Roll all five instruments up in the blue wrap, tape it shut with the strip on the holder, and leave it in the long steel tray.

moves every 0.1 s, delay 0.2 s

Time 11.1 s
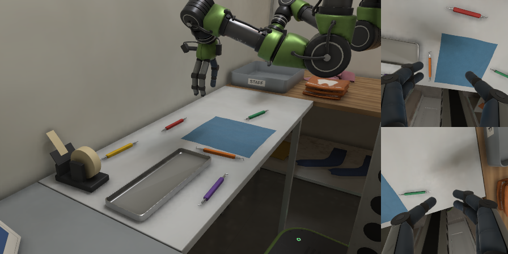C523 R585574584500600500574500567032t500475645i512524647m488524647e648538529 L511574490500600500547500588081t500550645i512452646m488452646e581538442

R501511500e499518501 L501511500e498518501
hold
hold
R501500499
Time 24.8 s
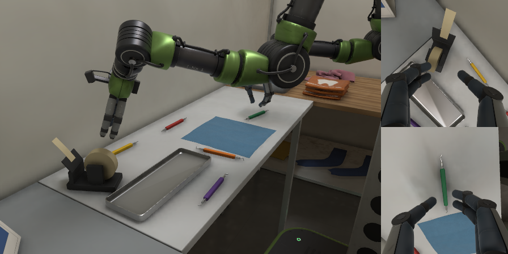C523 R566602548500600500569500427030t500476646i512523647m488523647e664544529 L448581435469595493479500598047t500532646i512468647m488468647e552541438

L496513538505478492500t500497500i500502500m500501500
L496518535505477491500t500493498i500505499m500505499
L497523533506477491500t500499500i500501500m500500501
L497525531506478492500t500496499i500503499m500503500
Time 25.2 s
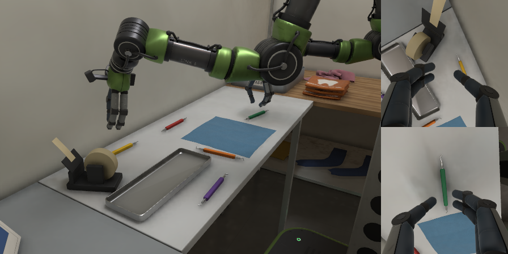C523 R566602548500600500569501427030t500476646i512523647m488523647e664544529 L446583449482598491455500589035t500526646i512474647m488474646e550540442

L497526530506480494500t500502501i500500501m500501501
L498526528506482495500m500502500
L499526527505484496500
L498522524504487497500
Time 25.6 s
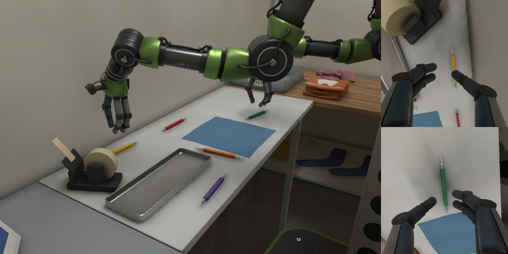C523 R566602548500600500569501427030t500476646i512523647m488523647e664544529 L445592460494600494433500574028t500522645i512477646m488476647e546539445

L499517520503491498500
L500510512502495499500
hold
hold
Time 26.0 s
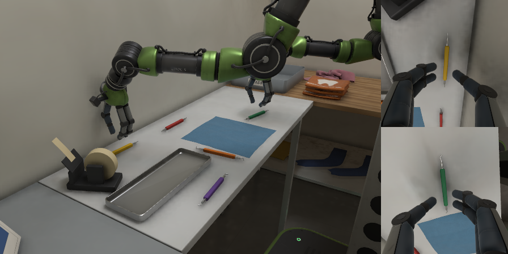C523 R566602549500600500569501427030t500476646i512523647m488523647e664544529 L444601470500600499421501561030t500524646i512477647m488477647e543538448

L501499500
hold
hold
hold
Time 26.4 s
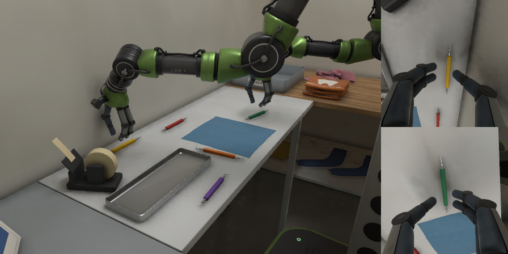C523 R566602548500600500569501427030t500476646i512523647m488523647e664544529 L444602470500600500420500560030t500524646i512477647m488477647e543538448

L506498516505499508500
L510497531510497515500
L515497539513496518500
L513496536512496517500
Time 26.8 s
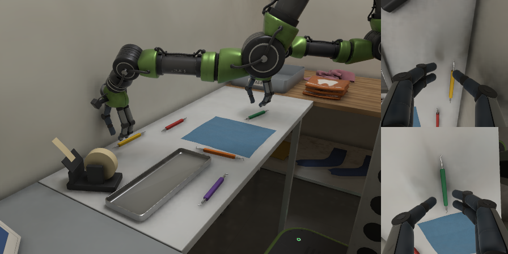C523 R566602548500600500569500427030t500476646i512523647m488523647e664544529 L444602472498600501420498560030t500524646i512477647m488477647e545538448

L509498524508497511500
L504499512
hold
hold
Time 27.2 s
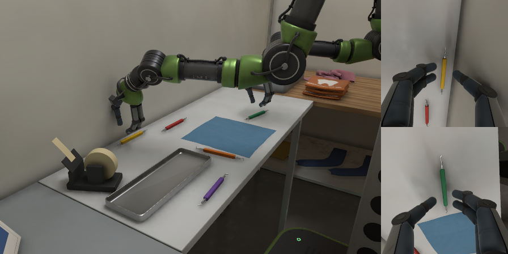C523 R566602549499600500569501427030t500476646i512523647m488523647e664544529 L448601484478597514420474554030t500524646i512477647m488477647e558543448

hold
L502499499
hold
hold
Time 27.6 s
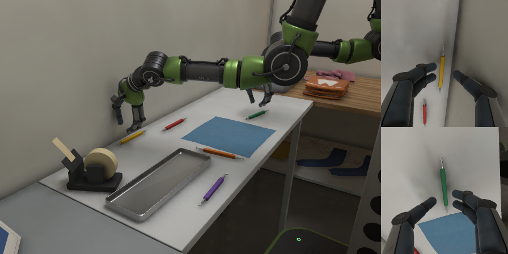C523 R566602549500600500569500427030t500476646i512523647m488523647e664544529 L448601485477596515420473553030t500524646i512477647m488477647e558543448

L503498500
hold
L502499500
hold
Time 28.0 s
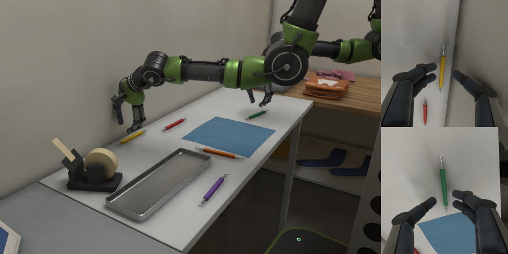C523 R566602549500600500569501427030t500476646i512523647m488523647e664544529 L448601485477596515420473553030t500524646i512477647m488477647e559543448

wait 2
L504500500t500507500i500493500m500493500
L507501501t500516500i500485500m500484500
L509502502499500499500t500523500i500477500m500477500
L510502503498500497500t500527500i500473500m500473500
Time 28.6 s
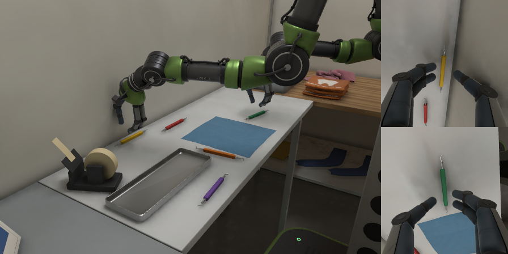C523 R566602549500600500569500427030t500476646i512523647m488523647e664544529 L449601485477596515420473553036t500527646i512474647m488474647e559543448

L510502503497500495500t500522499i500477499m500478499
R501501500t500501500i500499500m500499500 L509502503496501493500t500514499m500486499
R501509500 L509502503495501492500
R501519500 L508502503494500492500t500506500
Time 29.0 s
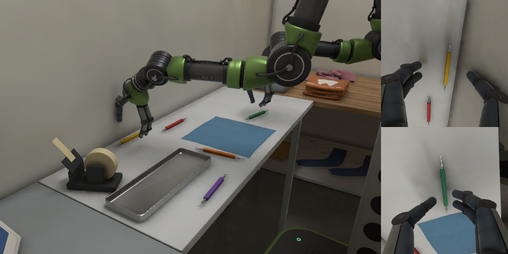C523 R566602548500600500569501427030t500476646i512523647m488523647e664544529 L452602486481597513419477554091t500554646i512446647m488446647e560543448

R501526501 L509503503494500492500
R502528501 L509502503495500492500t500502500
R502525500500500500500 L509501503495500493500
R501521500 L509501502496500493500t500499500
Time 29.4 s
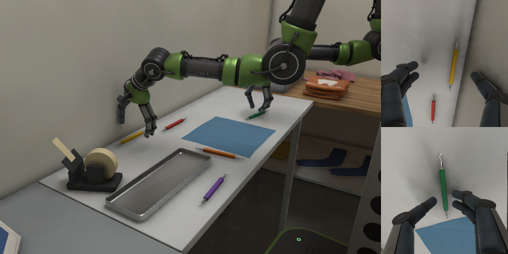C523 R566610549500600500569500427028t500477646i512522647m488522647e664544529 L456604487492600505418490556101t500561646i512442646m488443646e557542450

R501513500 L508502502496500495500t500499500
R501506500 L507502502498500496500t500499500
L504501501
hold
